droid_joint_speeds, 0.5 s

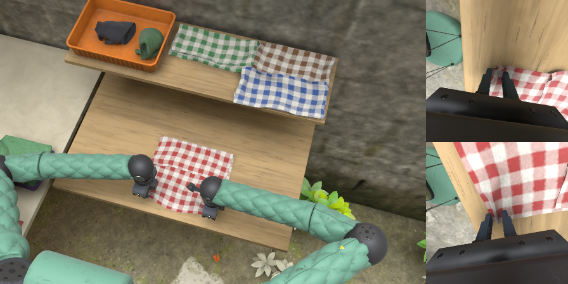R joints 88 48 -111 128 74 -74 -8, 561 -157 14, 0 -1 -100, 100 1 0, 22. L joints 56 42 -74 126 65 -98 165, 569 96 14, 0 0 -100, 100 -7 0, 23. Torso joints 653. Base. Camera -19 -317 1705, 45 12 -89, 28 -96 1

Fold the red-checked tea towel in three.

[0.00, 0.00, 0.01, -0.03, 0.01, 0.01, -0.03, 0.93, 0.01, -0.01, 0.01, -0.03, 0.01, 0.00, -0.01, 0.92, 0.000, 0.000, 0.000, 0.000]
